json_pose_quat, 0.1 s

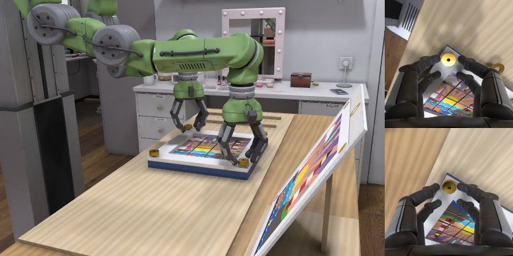R 639 -128 61, 0 0 -100, -85 -53 0, 31, tips 18 -24 147, 18 23 147, -18 24 147, -18 -23 146. L 416 85 60, 0 0 -100, 84 55 0, 31, tips 18 24 147, 18 -24 146, -18 -24 146, -18 24 147. Base. Camera 851 -983 400, -35 89 -29, 93 36 -3
{"right": {"position": [0.639, -0.128, 0.061], "rotation": [0.001, -0.874, 0.486, -0.002], "gripper": 0.031, "thumb": [0.018, -0.024, 0.147], "index": [0.018, 0.023, 0.147], "middle": [-0.018, 0.024, 0.147], "ring": [-0.018, -0.023, 0.146]}, "left": {"position": [0.416, 0.085, 0.060], "rotation": [0.002, -0.475, -0.880, -0.002], "gripper": 0.031, "thumb": [0.018, 0.024, 0.147], "index": [0.018, -0.024, 0.146], "middle": [-0.018, -0.024, 0.146], "ring": [-0.018, 0.024, 0.147]}, "base": [0.000, 0.000, 0.000]}

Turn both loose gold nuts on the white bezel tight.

{"right": {"position": [0.632, -0.134, 0.061], "rotation": [0.002, -0.969, 0.247, -0.001], "index": [0.018, 0.024, 0.147], "middle": [-0.018, 0.023, 0.146]}, "left": {"position": [0.422, 0.091, 0.060], "rotation": [0.003, -0.243, -0.970, -0.001], "gripper": 0.032, "ring": [-0.018, 0.023, 0.147]}}
